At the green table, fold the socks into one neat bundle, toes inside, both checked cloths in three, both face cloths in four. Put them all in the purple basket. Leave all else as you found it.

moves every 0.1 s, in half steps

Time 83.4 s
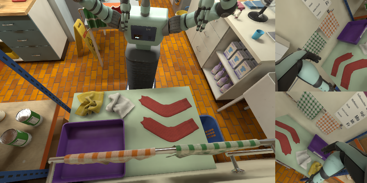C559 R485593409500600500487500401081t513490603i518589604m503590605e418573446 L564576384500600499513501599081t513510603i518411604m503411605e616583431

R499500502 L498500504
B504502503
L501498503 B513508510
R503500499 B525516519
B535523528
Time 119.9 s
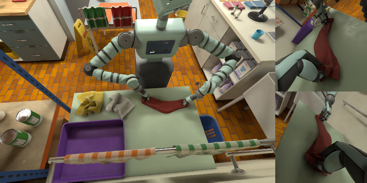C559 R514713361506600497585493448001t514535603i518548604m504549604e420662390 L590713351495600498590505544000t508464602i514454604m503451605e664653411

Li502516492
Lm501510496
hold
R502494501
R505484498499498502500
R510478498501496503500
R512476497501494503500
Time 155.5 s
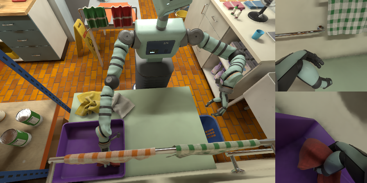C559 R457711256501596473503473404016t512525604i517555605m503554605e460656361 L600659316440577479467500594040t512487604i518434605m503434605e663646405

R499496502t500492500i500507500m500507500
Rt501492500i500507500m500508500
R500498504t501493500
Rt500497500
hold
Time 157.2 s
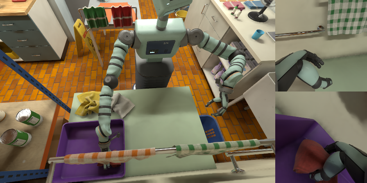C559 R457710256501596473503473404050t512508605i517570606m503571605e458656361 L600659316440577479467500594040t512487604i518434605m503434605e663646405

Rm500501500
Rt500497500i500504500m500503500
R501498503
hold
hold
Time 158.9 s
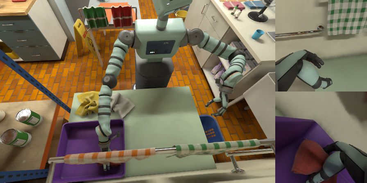C559 R457710256501596473503473404078t513493604i518584606m503583605e457656361 L600659316440577479467500594040t512487604i518434605m503434605e663646405

hold
Rt500499500
Ri500503499m500503500
hold
Rt500501500
hold
Rt500501500
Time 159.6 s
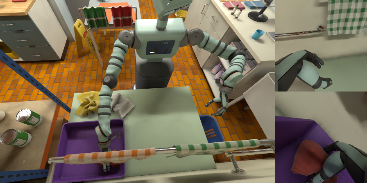C559 R457710256501596473503473404081t513490603i518588605m503588605e457656361 L600659316440577479467500594040t512487604i518434605m503434605e663646405

hold
R500494504
R500488504
R499480506
R499470508
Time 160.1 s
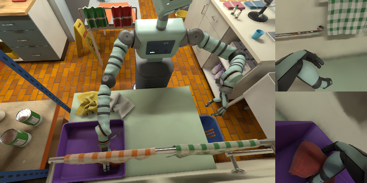C559 R457707257501596473503473404081t513491603i518588605m503588605e454655362 L600659316440577479467500594040t512487604i518434605m503434605e663646405

R499462508
R500458511e466472507
R499458513
R499460513
R500462515502500496500t500501501i500499501m501499500
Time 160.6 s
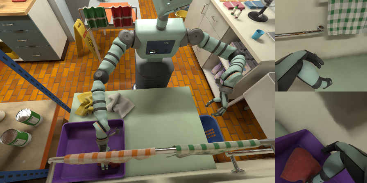C559 R457697259501596473503473404081t513491603i518588605m503588605e444648365 L600659316440577479467500594040t512487604i518434605m503434605e662646405

R502464521504500491500
R504466526506502487500t500504501
R507468534504504486500t500502501i500498501m500498500
R512468542504502486500t500503501m500499500
R516470547506502485500t500507501i500495501m500498500
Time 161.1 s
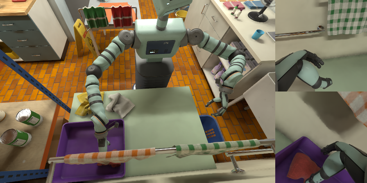C559 R459687267510596476498476403080t513493604i518586605m504586605e434643370 L600659316440577479467500594040t512487604i518434605m503434605e662646405

R518472549506502485500t500503500i500499500m500498500
R519472550506502485500t500503501i500499500
R523472547506502485500t500509501i500495501m500495500
R524472545506502485500t500500499i500497500m500496500
R525474542506502485500t500504500i500497500m500498500
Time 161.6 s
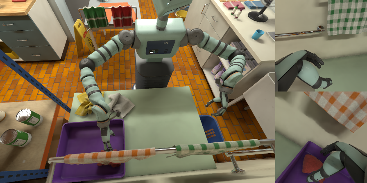C559 R465680279523595481493482402066t513502606i518580606m504582605e425638378 L600659316440577479467500594040t512487604i518434605m503434605e662646405

R528474536507502484500t500495499i500502499m500498500
R529476533505502483500t500501499i500498499m500495500
R531476533505502483500
R536476533505502483500i500496500m500495500
R540476533504502482500t500502500m500499500
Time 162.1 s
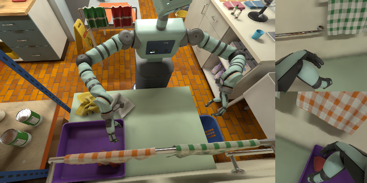C559 R474673289537592484488488401062t513502604i518578605m504576605e421635382 L600659316440577479467500594040t512487604i518434605m503434605e662646405

R543476532504502482500t500511501i500492501m500496500e495486507
R545476533505502485500t500503500i500498500m500498500
R549478533505502485500t500504500i500497500m500495500
R552480530505502483500i500498499
R555478529504502482500t500503500i500497500m500495500
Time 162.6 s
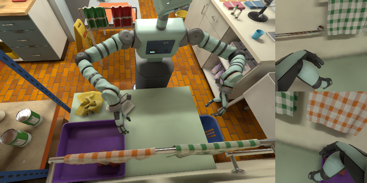C559 R488667297551585487484494402052t513508605i518572606m504572605e420632382 L600659316440577479467500594040t512487604i518434605m503434605e662645405

R557478530504502482500i500496500
R560480529505502485500t499504500i500495500m500495500
R562482528505502485500t499500500i500498500m500499500
R549486522504500486500t500508499i500495499m500497499
R522492510501500494500t500501500i500498500m500499500
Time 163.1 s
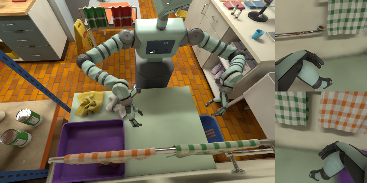C559 R504661304563577488481501402043t513511605i518567605m504567605e423633379 L600659316440577479467500594040t512487604i518434605m503434605e662645405

Rt500505500i500496500m500498500
Rt500499500i500501500m500500501
Ri500501500
R508500497499502493500 L496500494497498507500
R519500487493506482500 L490500478491494516500
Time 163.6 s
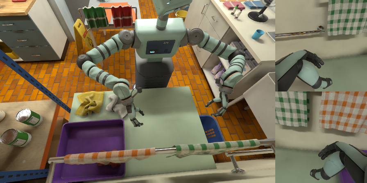C559 R505661304565575488480501402040t513513604i518566605m504566606e424634379 L599659316438575478466500594040t512487604i518434605m503434605e662646405

R527500479489510475500 L489502467486490522500
R528500477489512475500 L486504463485488524500
R528500477489510475500 L485502465485488524500
R528502477488510473500 L486502468485490524500
R526500476488512473500 L486502468485490524500
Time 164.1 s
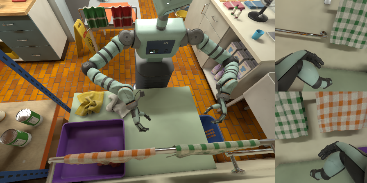C559 R514661296579556474471497404040t513513604i518566605m504566606e428645376 L595659305426556463457504590040t512487604i518434605m503434605e657658401

R526500476488512473500 L486504468485488524500
R526500476488512473500e530558491 L487502466484488526500
R526500476488510473500 L486502468482488525500
R526500476488510473500 L485502469483488523500
R524500476490512474500 L485504469485488524500
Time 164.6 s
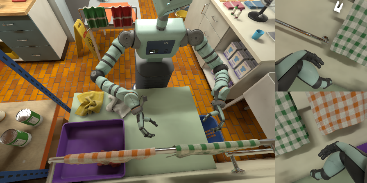C559 R521660288587531461460496408040t513513604i518566605m504566606e437661373 L591659295421532448447505585040t512487604i518434605m503434605e647672398

R523500477490512474500 L485502469485488524500
R523502477488512473500 L487502470485488524500
R522502475488512473500 L487502470485488524500
R522500475488512473500 L487502470485488524500
R521498477488512473500e586562514 L486502472484488526500
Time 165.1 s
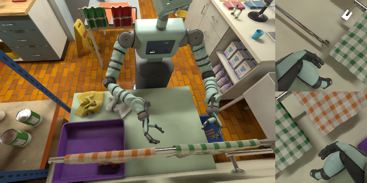C559 R527659281587505450450498413040t513513604i518566605m504566606e453679374 L588659285422505437437502578040t512487604i518434605m503434605e631686395

R519500476487512475500e595558518 L486502472484488526500
R520500474491510481500 L487502470487492518500
R522500470 L488500468
R523498469499502497500 L488496468
R522496466 L488496468500498500500
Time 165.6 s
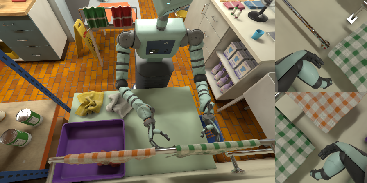C559 R533659272583490445445500416040t513513604i518566605m504566606e472685374 L585659276426490434433500575040t512487604i518434605m503434605e617688390

R519494467 L490496469
R516494470 L491492472
R513494475 L493492477
R509494484 L496492485
R504492491 L496490494
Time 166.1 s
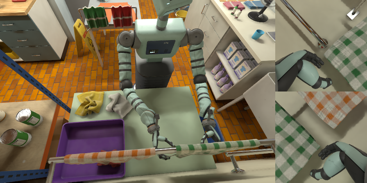C559 R537658264583490445445500417040t513513604i518566605m504566606e480679370 L582658268426490433433500574040t512487604i518434605m503434605e613683384

R501488498 L496488498
R499484502 L499484502
R499480502 L501480503
R499478502 L501478503
R498474504 L499476502
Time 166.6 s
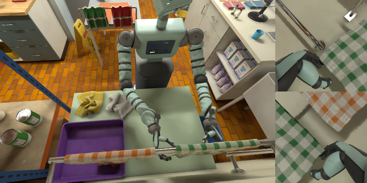C559 R538654263583490445445500417040t513513604i518566605m504566606e479677368 L582653268426490433433500574040t512487604i518434605m503434605e613681382

R498478504e489488491 L499480502
hold
hold
hold
hold
L498496504
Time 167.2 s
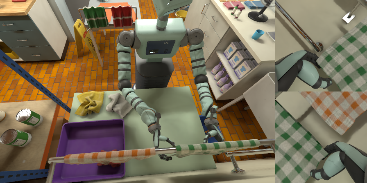C559 R537651263583490445445500417040t513513604i518566605m504566606e478675367 L582651268426490433433500574040t512487604i518434605m503434605e613681382

R501496503
hold
hold
hold
R497498512 L500498511
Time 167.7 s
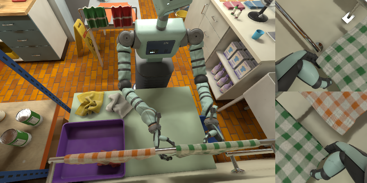C559 R538651263583490445445500417040t513513604i518566605m504566606e478675367 L582651268426490433433500574040t512487604i518434605m503434605e613681382

R494496519 L502496521
R496494520 L501494522
R495494517m500499499 L501494518t500499500
R494492515t500505500i500497500m500498499 L502494514t500495500i500503500m500502500
R494492513t500502500i500498500m500497500 L502492514t500498500i500502500
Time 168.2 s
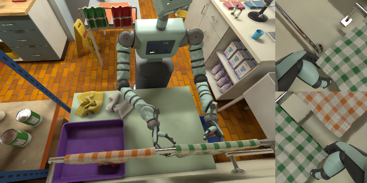C559 R536650268583490445444501417037t513515604i518565605m504565605e474678369 L583649273426490433433500574037t513485604i518435605m503435605e614684384

R494490513t500504500i500498500m500499500 L505488513t500497500i500502500
R494488513t501509498i500494499m500496499 L505486513t501492499i500506499m500503499
R494490508t500501500i500499500m500499500 L502488510t500499500i500501500m500501500
R496492505t500505499i500496500m500497500 L502490505t500494499i500504500m500503500e509496500
Rt499497501i500501501m499500501 Lt500503501i500499501m500501501e507496499
